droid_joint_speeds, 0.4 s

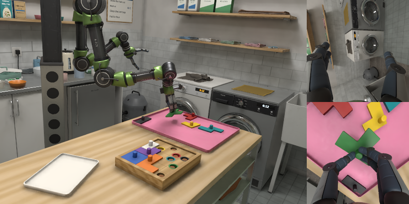R joints 21 5 101 34 -103 75, 514 -336 82, 22 -16 -96, -5 -99 15, 6, tips 0 -13 145, 12 10 146, -12 12 146. L joints 5 -8 138 -2 -106 5, 518 272 274, 88 16 -44, -44 -8 -90, 126, tips 0 75 145, 12 -74 147, -12 -74 147. Torso joints 740. Base. Camera -104 -1622 548, 35 89 -29, 94 -34 7

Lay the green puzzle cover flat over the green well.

[0.46, -0.20, 0.24, -0.72, -0.17, -1.76, 1.00, 0.000, 0.009, -0.007, 0.000, -0.006, -0.004, 0.000, -0.009, -0.005, 0.00, 0.00, 0.00, 0.00, 0.00, 0.00, 0.00, 0.000, 0.000, 0.000, 0.000, 0.000, 0.000, 0.000, 0.000, 0.000, 0.000, 0.000, 0.000, 0.000]
